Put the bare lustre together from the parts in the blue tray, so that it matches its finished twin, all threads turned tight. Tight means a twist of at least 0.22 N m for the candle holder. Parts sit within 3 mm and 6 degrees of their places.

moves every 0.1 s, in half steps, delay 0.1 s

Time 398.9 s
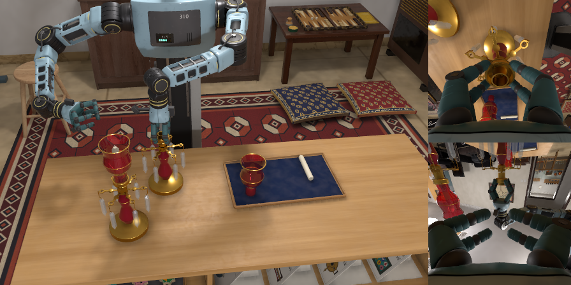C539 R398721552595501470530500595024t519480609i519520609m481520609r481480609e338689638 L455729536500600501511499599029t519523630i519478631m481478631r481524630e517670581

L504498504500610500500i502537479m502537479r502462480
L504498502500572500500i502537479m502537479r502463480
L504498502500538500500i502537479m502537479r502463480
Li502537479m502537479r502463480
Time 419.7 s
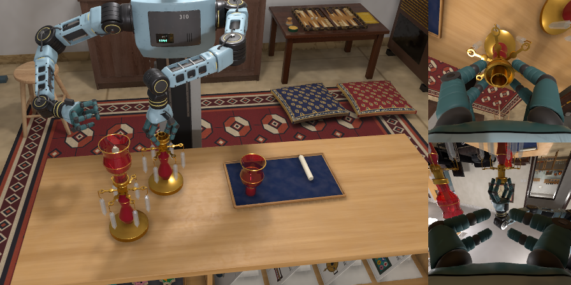C539 R398721552595501470530500595024t519480609i519520609m481520609r481480609e338690638 L455729536500600501424501435040t520527630i519471631m481473631r481526630e516670581

L502502502500348498500m500502499
L502502502500348498500
L502500502500348498500
L502500502500348498500
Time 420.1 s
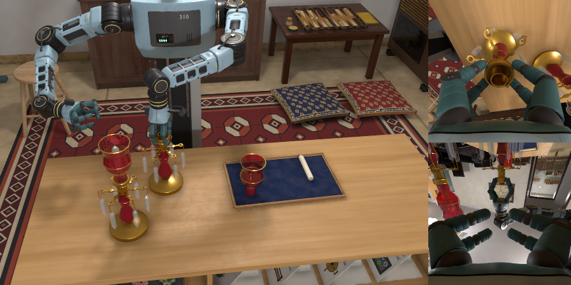C539 R398721552595501470530500595024t519480609i519520609m481520609r481480609e338690638 L455729536500600501497501400040t520527630i519471631m481473630r481526630e516670581

L502500502500348500500
L502502502498348500500
L504502502498348500500m500502500r500501500
L504502502500358500500
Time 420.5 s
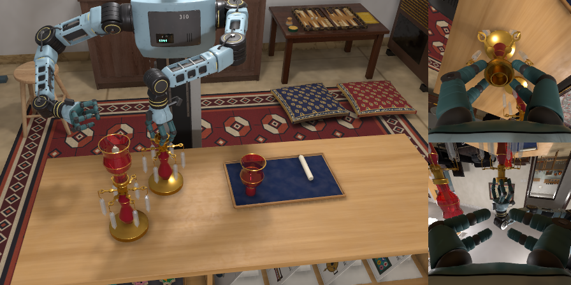C539 R398721552595501470530500595024t519480609i519520609m481520609r481480609e338690638 L455729536500600501572501431040t520527630i519471631m481474630r481525630e516670581

L504500502500398500500m500501500
hold
hold
L502502502500492500500t499497501i500504501m500499501r500496501
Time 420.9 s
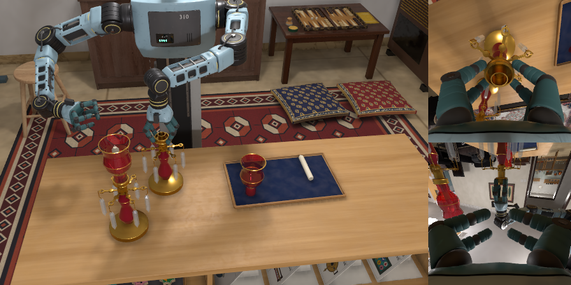C539 R398721552595501470530500595024t519480609i519520609m481520609r481480609e338690638 L455729536500600501599500486040t520527630i519471631m481474630r481526630e517670581

L502502502500498500500
Lt499496501i500501501m500499501
Lt499495499i500509498m500508499r500493498
Lt500486495i500525491m500524492r500478491
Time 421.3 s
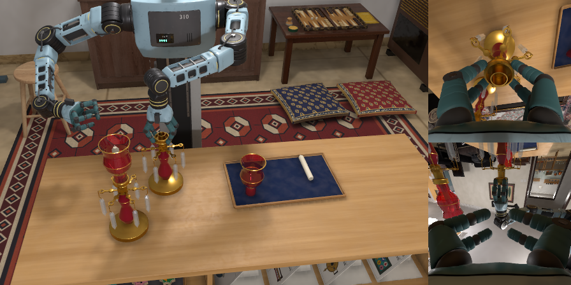C539 R398721553595501470530500595024t519480609i519520609m481520609r481480609e338690638 L455729536500600501599500490037t519525631i519472632m481473631r481524631e517670581

Lt500477490i500538482m500536484r500465483
L502500502500510500500i500535484m500533485r500467484
L502500502500550500500t499484494i500528489m500525490r500474489
L502500502500596500500
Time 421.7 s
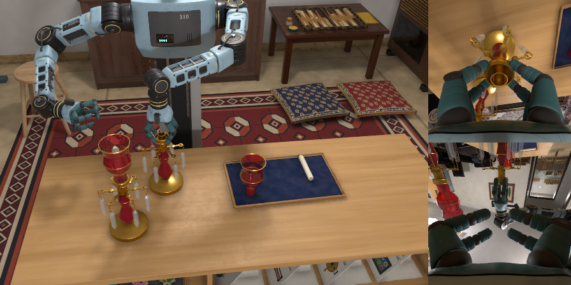C539 R398721552595501470530500595024t519480609i519520609m481520609r481480609e338690638 L455730536500600501599500489031t520522630i519475631m481477630r481521630e517670581

L502500502500630502500
L502500502500646502500t499482493i500531486m500528487r500471486
L502500504500650502500t499479492i500535484m500532485r500467484
L502500504500652500500t499477491i500538481m500535483r500464481
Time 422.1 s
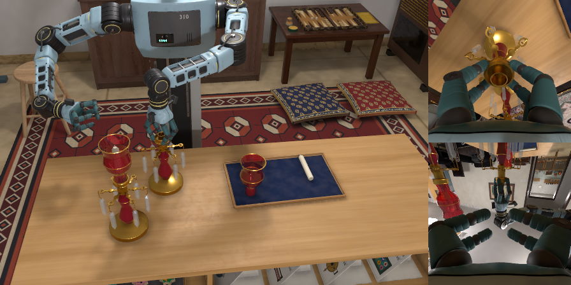C539 R398721552595501470530500595024t519480609i519520609m481520609r481480609e338690638 L455730536500600501576501435031t520522630i519475631m481477630r481521630e517670581

L502500504500652500500
L504500502500652500500
L504498502500652502500
L504498502500652502500
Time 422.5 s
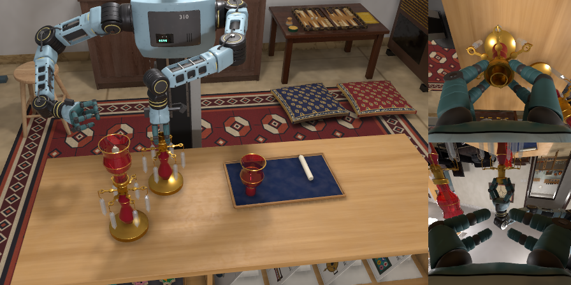C539 R398721552595501470530500595024t519480609i519520609m481520609r481480609e338690638 L454730536500600501503501400030t520522630i519475631m481477630r481521630e516670581

L504498502500652502500
L504498502500652500500
L504498502500652500500
L504498500500652502500
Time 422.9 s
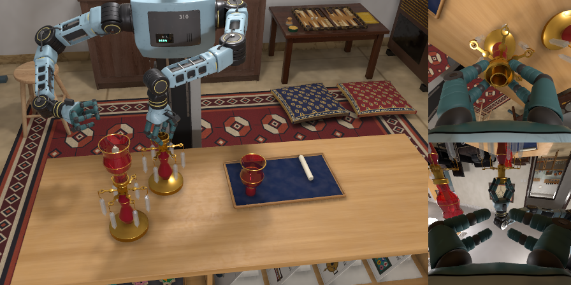C539 R398721552595501470530500595024t519480609i519520609m481520609r481480609e338690638 L454730536500600501428501431030t520522630i519476631m481477630r481521630e516670581

L504498500500652502500
L504498500500652502500
L504498500500652502500
L504498500500646502500
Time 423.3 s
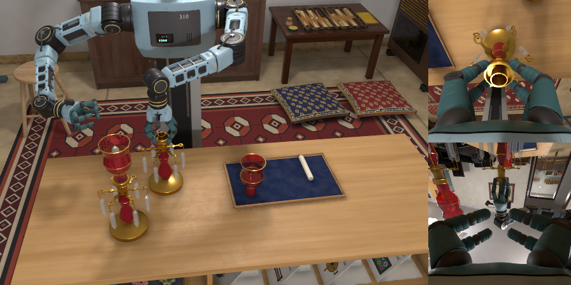C539 R398721553595501470530500595024t519480609i519520609m481520609r481480609e338690638 L455730536501600501400501507030t520522630i519476631m481477630r481521630e516670581

L504498498500626502500
L504498498500600502500
L502498498500576500500
L502498500500556500500
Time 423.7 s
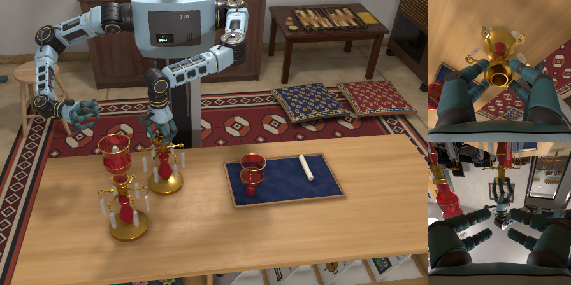C539 R398721553595501470530500595024t519480609i519520609m481520609r481480609e338690638 L455730536500600501430500571030t520522630i519476631m481477630r481522630e517670581

L502498500500536500500
hold
hold
hold
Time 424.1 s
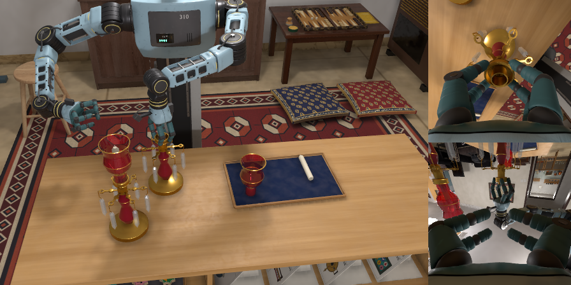C539 R398721552595501470530500595024t519480609i519520609m481520609r481480609e338690638 L455730536501600501450500586030t520522630i519476631m481477630r481522630e516670581

hold
hold
hold
L502498500500522502500
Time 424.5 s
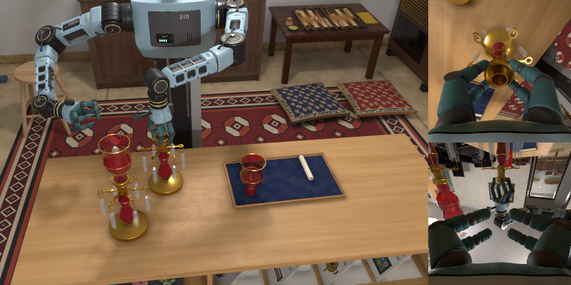C539 R398721552595501470530500595024t519480609i519520609m481520609r481480609e338690638 L455730536501600501451500587030t520522630i519476631m481477630r481522630e516670581

L502498500500544502500
L502498500500562502500
L502498502500566500500t498478491i501537481m501534483r501464480
L500498502500550500500
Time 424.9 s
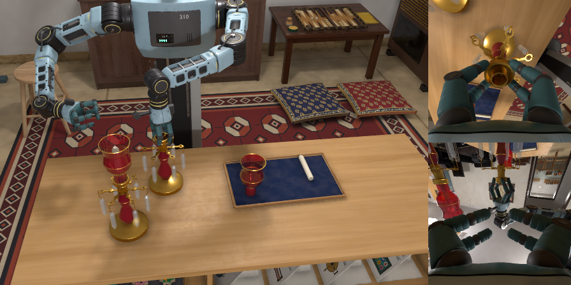C539 R398721552595501470530500595024t519480609i519520609m481520609r481480609e338690638 L455730536500600501466499594030t520522630i519476631m481478630r481522630e517670581

L500498502500530500500
hold
L502500502500498500500
hold
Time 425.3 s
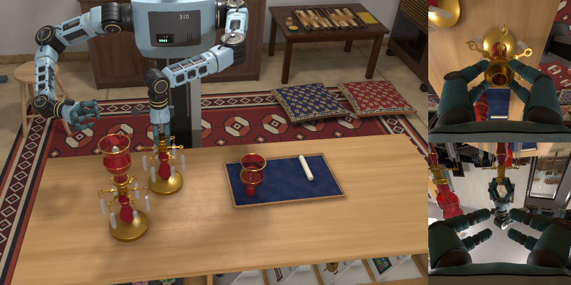C539 R398721552595501470530500595024t519480609i519520609m481520609r481480609e338690638 L455730536501600501486499599030t520522630i519476631m481478630r481522630e516670581

hold
hold
hold
L502500504500506500500t498481493i501533484m501530486r501468484
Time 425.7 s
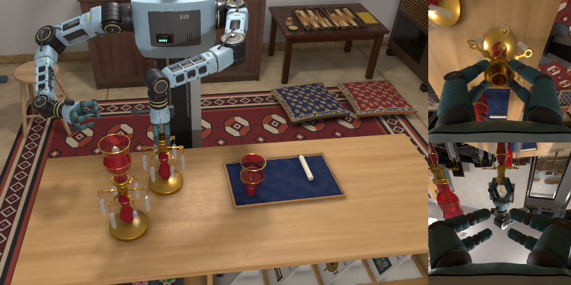C539 R398721552595501470530500595024t519480609i519520609m481520609r481480609e338690638 L455730536501600501484499599030t520522630i519476631m481477630r481521630e516670581

L502500504500510500500t498486495i501527489m501524490r501474488
Li501527489m501524490r501474488
Lt498483494i501531486m501527488r501470485
Lt498480492i501534483m501531485r501466482
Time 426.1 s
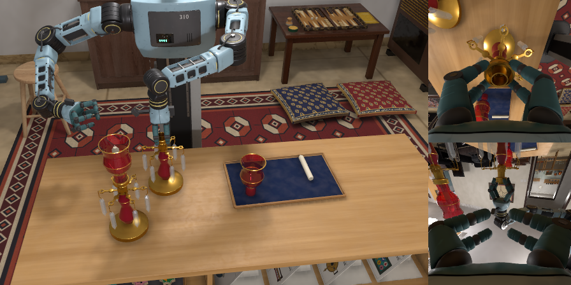C539 R398721552595501470530500595024t519480609i519520609m481520609r481480609e338690638 L455730536501600501488500599030t520522630i519476631m481477630r481522630e516670581

Lt498478491i501537481m501534483r501463480
Li501537481m501534483r501464480
L502500502i501537481m501534483r501464480
Li501537481m502534483r501464480
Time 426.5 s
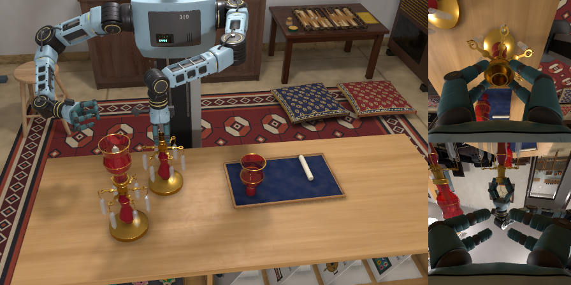C539 R398721552595501470530500595024t519480609i519520609m481520609r481480609e338690638 L455730536501600501489500599030t520522630i519476631m481477630r481521630e517670581

Li501537481m502534483r501464480
L502500502500506500500i502537481m502534483r501464480
L502500502500514500500t498483495i502530487m502527489r502471486
L502500502500518500500t498484495i502528488m502525490r502472487
Lt498482493i502532485m502529487r502468484
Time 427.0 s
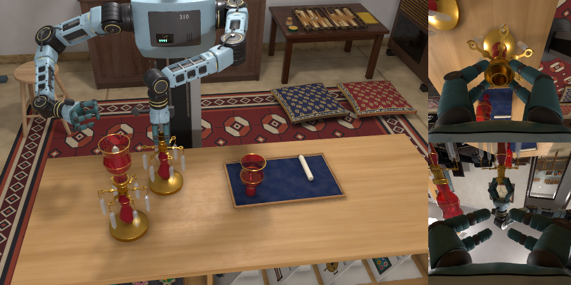C539 R398721552595501470530500595024t519480609i519520609m481520609r481480609e338690638 L455730536501600501492499600030t520522630i519476631m481477630r481522630e516670581

Lt498479492i502536482m502533484r502465481
Lt498478491i502537481m502534483r502463480
Li502537481m502534483r502464480
Li502537481m502534483r502464480
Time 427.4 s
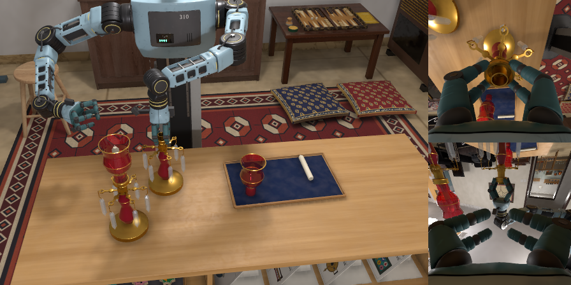C539 R398721552595501470530500595024t519480609i519520609m481520609r481480609e338690638 L455730536501600501496499600030t520522630i519476631m481477630r481521630e516670581

Li502537481m502534483r502464480
L502500502500502500500i502537481m502534483r502464480
L502500502500510500500i502537481m502534483r502464480
L502500502500518500500i502537481m502534483r502464480
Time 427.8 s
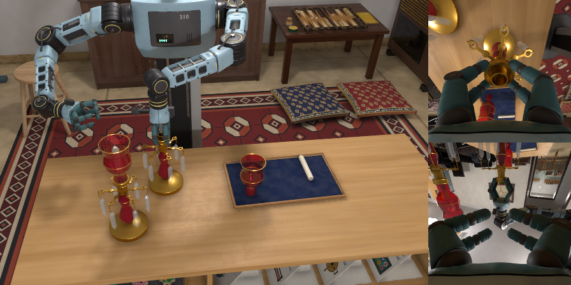C539 R398721552595501470530500595024t519480609i519520609m481520609r481480609e338690638 L455730536501600501497499600030t520522630i519476631m481477630r481522630e516670581

L502500502500518500500i502537481m502534483r502464480
Li502537481m502534483r502464480
Li502537481m502534483r502464480
Li502537481m502534483r502464480
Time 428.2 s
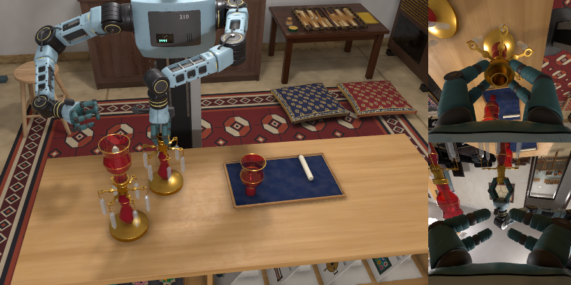C539 R398721552595501470530500595024t519480609i519520609m481520609r481480609e338690638 L455730536501600501504499600030t520522630i519476631m481478630r481522630e516670581

Li502537481m502534483r502464480
Li502537481m502534483r502464480
Li502537481m502534483r502464480
L502500504500506500500i502537481m502534483r502464480
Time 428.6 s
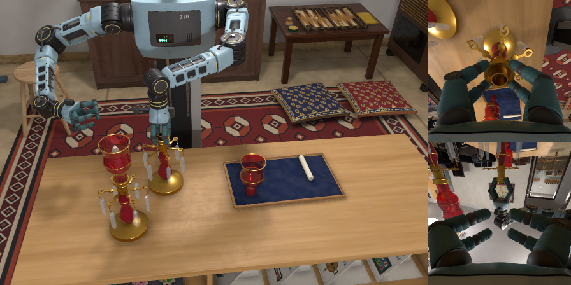C539 R398721552595501470530500595024t519480609i519520609m481520609r481480609e338690638 L455730536501600501505499600030t520522630i519476631m481477630r481522630e516670581

L502500504500518500500i502537481m502534483r502464480
L502500504500522500500i502537481m502534483r502464480
L502500504500518500500i502537481m502534483r502464480
Li502537481m502534483r502464480
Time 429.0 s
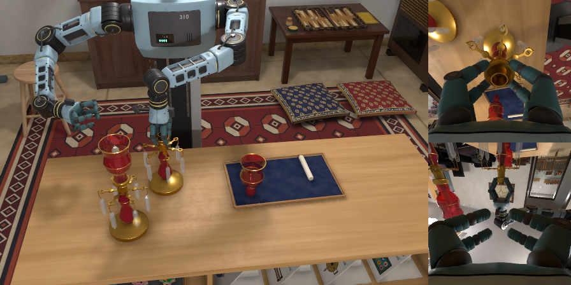C539 R398721552595501470530500595024t519480609i519520609m481520609r481480609e338690638 L455730536501600500512499599030t520522630i519476631m481477630r481521630e516669581

Li502537481m502534483r502464480
Li502537481m502534483r502464480
Li502537481m502534483r502464480
Li502537481m502534483r502464480
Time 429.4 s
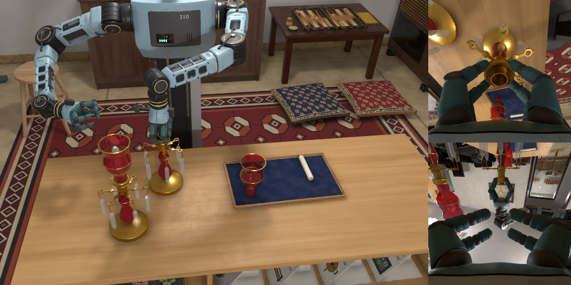C539 R398721552595501470530500595024t519480609i519520609m481520609r481480609e338690638 L455730536501600500515499599030t520522630i519476631m481477630r481521630e517669581

L502500502500504500500i502537481m502534483r502464480
L502500502500512500500i502537481m502534483r502464480
L502500502502524500500i502537481m502534483r502464480
L502500502502524500500i502537481m503534483r502464480
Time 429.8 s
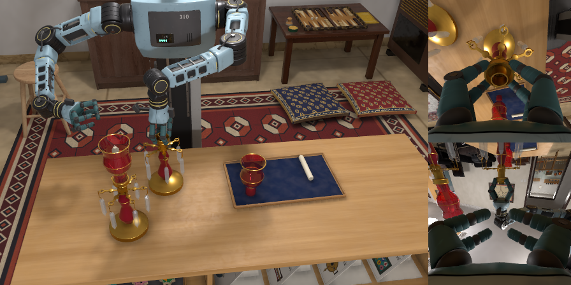C539 R398721552595501470530500595024t519480609i519520609m481520609r481480609e338690638 L455730536501600500518499598030t520522630i519476631m481477630r481522630e517669581

Li502537480m503534483r502464479
Li502537480m503534483r502463479
Li502537480m503534483r502463479
Li503537481m503534483r502463479
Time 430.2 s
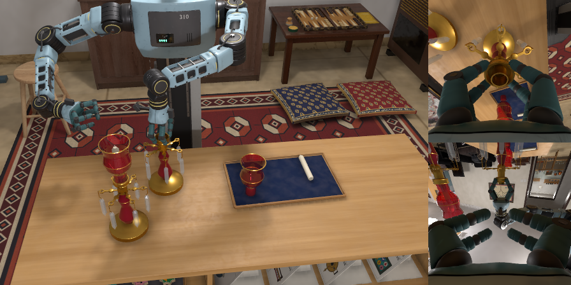C539 R398721552595501470530500595024t519480609i519520609m481520609r481480609e338690638 L455730536501600501525499597030t520522630i519476630m481478630r481522630e516670581

Li503537481m503534483r503463479
Li503537481m503534483r503463479
Li503537481m503534483r503463479
Li503537481m503534483r503463479
Li503537480m503534483r503463479
Li503537480m503534483r503463479
Lt499485495i502526490m502523491r502474489
Lt500497499i501506498m501506498r501494498
Lt500502500i500498500m500498500r500502500
Lt499504500i500497500m500496500r500503500
Lt499504500i500497500m500496500r500503500
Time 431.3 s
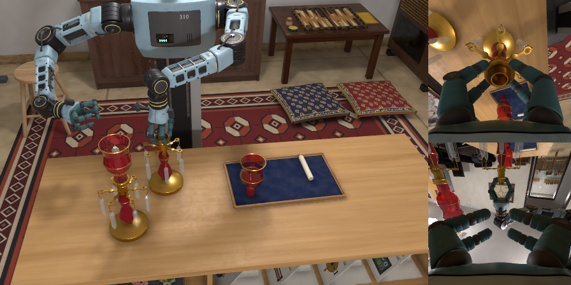C539 R398721552595501470530500595024t519480609i519520609m481520609r481480609e338690638 L455730536501600501526499597033t521523630i519474631m481476630r481524631e516670581

hold
Li500498500r500502500
Li500499500r500501500
L502502502498490502500t499501500m500498500r500503500
L502502502498458500500t499502501
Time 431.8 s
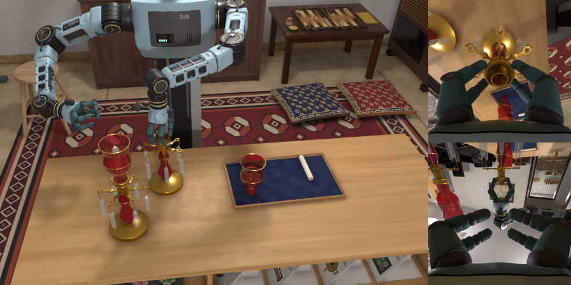C539 R398721552595501470530500595024t519480609i519520609m481520609r481480609e338690638 L455730536501600501527498596040t520527630i519471631m481473631r481527631e516669581

L502502504498426500500
L502502502498400500500
L502500502498390500500i500499500
L502500502498386500500
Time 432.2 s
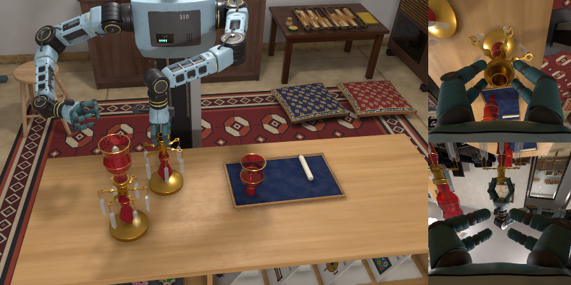C539 R398721552595501470530500595024t519480609i519520609m481520609r481480609e338690638 L455730536501600501496499600042t519529631i519471631m481471630r481529631e516670581

L502500502498396498500
L502500502500428500500
L502502502500460500500
hold
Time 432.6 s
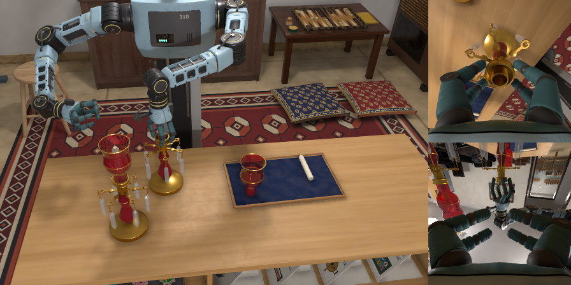C539 R398721552595501470530500595024t519480609i519520609m481520609r481480609e338690638 L455730536501600501443500582043t519529631i519471631m481471630r481529631e516669581

hold
hold
Lt499498500i500502500m500501500r500498500
Lt499495500i500504500m500504500r500496500
hold
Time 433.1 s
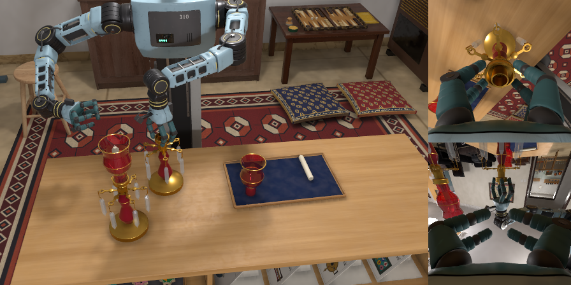C539 R398721552595501470530500595024t519480609i519520609m481520609r481480609e338690638 L455730536501600501437500578042t519529631i519471631m481471630r481529631e516670581

Lt500495500i500504500m500504500r500496500
Lt500501500i500504500m500504500r500496500
Lt500498500i500503500m500503500r500497500
Lt500487496i500518495m500518495r500482495
Lt500479492i500528489m500528489r500471488
Lt500481493
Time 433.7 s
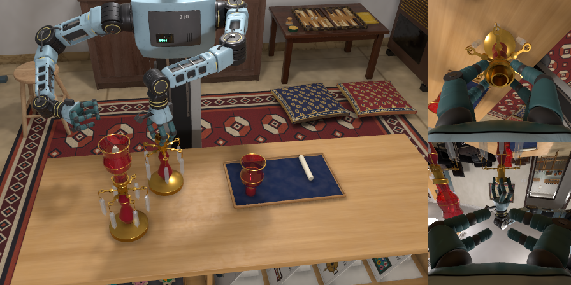C539 R398721552595501470530500595024t519480609i519520609m481520609r481480609e338690638 L455730536501600501437500578033t519524631i519475631m481476631r481524631e516670581

L502500502500496500500i500528488
L502500502500488500500t500480492i500531486m500530486r500470486
L502500502500486500500t499477491i500535483m500533484r500466484
Lt499476490i500537481m500535482r500464481
hold
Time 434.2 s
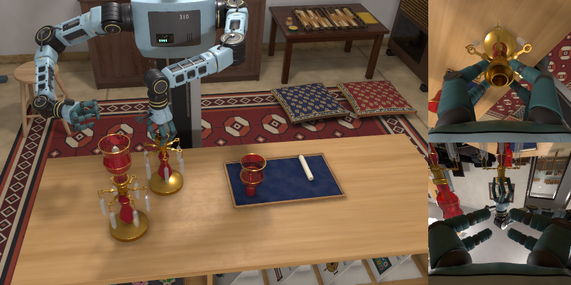C539 R398721552595501470530500595024t519480609i519520609m481520609r481480609e338690638 L455730536501600501434500576031t519523630i519476630m481478630r481523630e516670581

hold
hold
L502500502500490500500
L502500502500482500500
hold
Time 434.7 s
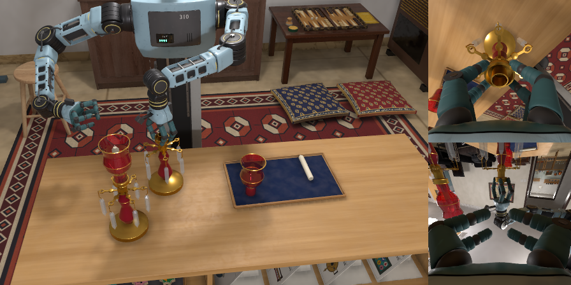C539 R398721552595501470530500595024t519480609i519520609m481520609r481480609e338690638 L455730536501600501433500574030t519523630i519476630m481478630r481523630e516670581

hold
hold
hold
hold
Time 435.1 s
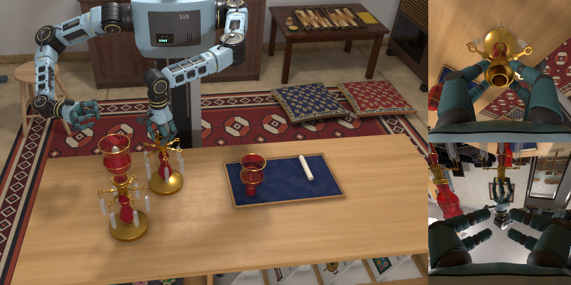C539 R398721552595501470530500595024t519480609i519520609m481520609r481480609e338690638 L455730536501600501429500570030t519523630i519477630m481477630r481523630e516670581

L502500502498484500500
L502500502498476500500
L502500502498476500500
L502500502500484500500
hold
